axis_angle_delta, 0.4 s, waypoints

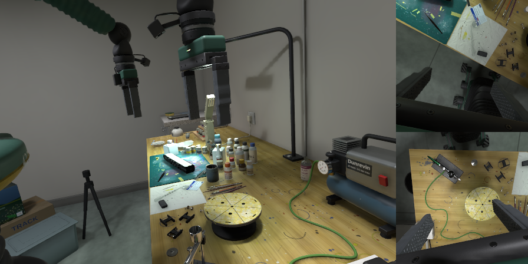R 546 -116 1097, 0 0 -100, 0 100 0, 110. L 479 289 1091, 0 0 -100, 0 -100 0, 110. Base. Camera 324 -510 1162, 44 87 -21, 88 -47 -11

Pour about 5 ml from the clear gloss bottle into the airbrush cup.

right position: 0.0 -0.4 0.0; rotation: 1.00 0.04 0.07 0.2
left position: 0.0 -0.4 0.1; rotation: 1.00 0.06 -0.02 0.2
base: 2.2 2.8 1.7
